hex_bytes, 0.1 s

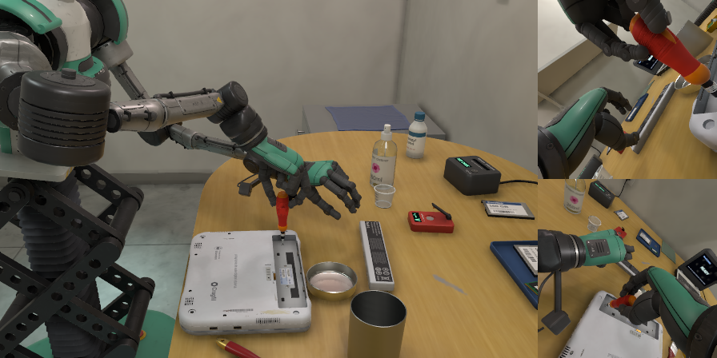R 25 450 844, -2 100 0, 100 2 2, 14, tips 14 31 124, 24 57 125, 6 63 124, -10 43 56, -22 42 51. L 153 504 901, 68 69 -25, -47 67 57, 44, tips 15 -17 124, 23 -76 125, 6 -76 125, -10 -40 66, -22 -39 59. Camera 574, 0 43 90, 100 0 0

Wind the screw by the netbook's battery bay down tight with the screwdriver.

8018008007F77FDA81FEB8008008008008008008008008008008008008008008007FF8018008008008008AB800800800800800800800800800800800800800800800
